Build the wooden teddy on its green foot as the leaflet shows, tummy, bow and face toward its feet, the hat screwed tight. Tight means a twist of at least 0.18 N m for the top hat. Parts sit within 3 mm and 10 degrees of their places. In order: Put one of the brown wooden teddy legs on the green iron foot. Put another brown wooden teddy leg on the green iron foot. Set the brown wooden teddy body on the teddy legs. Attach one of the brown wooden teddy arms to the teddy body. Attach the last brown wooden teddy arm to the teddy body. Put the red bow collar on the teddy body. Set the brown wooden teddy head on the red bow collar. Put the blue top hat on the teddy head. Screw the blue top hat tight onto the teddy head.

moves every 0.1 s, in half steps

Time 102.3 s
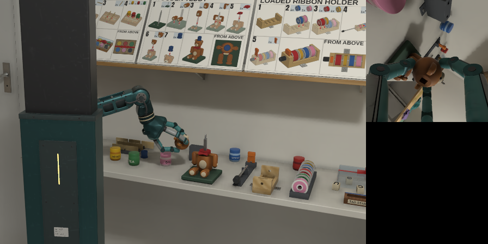C514 R501629691583553514555416493049t500467652i529517652m472516652e400592668

R483512460551560510500
R486514460550562511500
R490514460548562510500
R492516461546558511500
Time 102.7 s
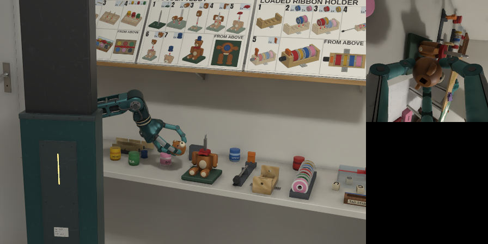C514 R498632682581558496545433440049t500467652i529517652m472516652e394591669

R494516462542556509500
R496514469536548507500
R497510476529538507500
R498508482521528504500
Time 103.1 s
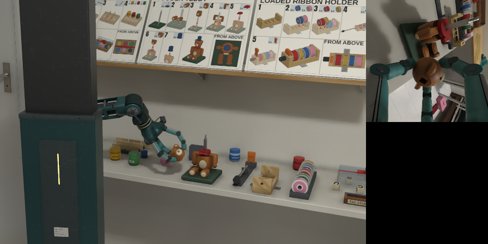C514 R497634676575565486525452416049t500467652i529517652m472516652e393591671

R499506487513518502500
R499502494506508502500
hold
Ri490493496m510493496
Ri490493496m510492496
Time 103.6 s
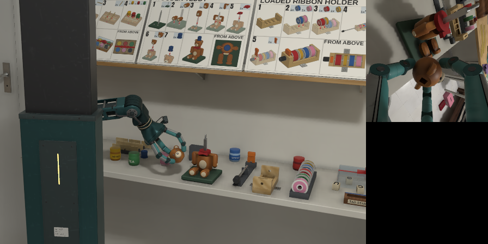C514 R497635674573567484519458411049t500467652i529517652m472516652e393591672

Ri490493496m510492496
R500492500i490493497m510492496e500492500
R500478500500502500500i490493497m510492496e500478500
R500462500i490493497m510492496e500464500
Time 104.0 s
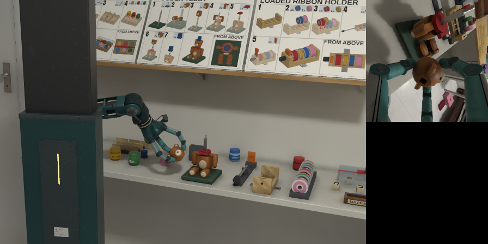C514 R497634674573567484519458411049t500467652i529517652m472516652e393589672

R500452500500500500500i490493496m510492496e500458500
R500450500i490493496m510492496e500458500
R500452500i490493497m510492497e500460500
R500458500i490493497m510492496e500460500
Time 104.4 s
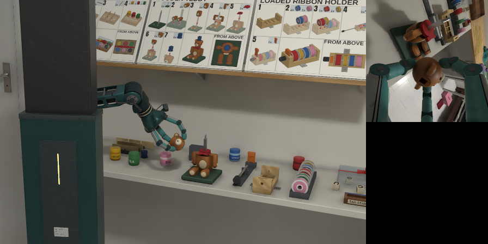C514 R497622674573567483518458411049t500467652i529517652m472516652e393580672

R500462500i491493497m510492496e500460500
R500462500i490493497m510492496e500460500
R500460500i490493497m510492496e500460500
R500460500i490493497m510492497e500460500
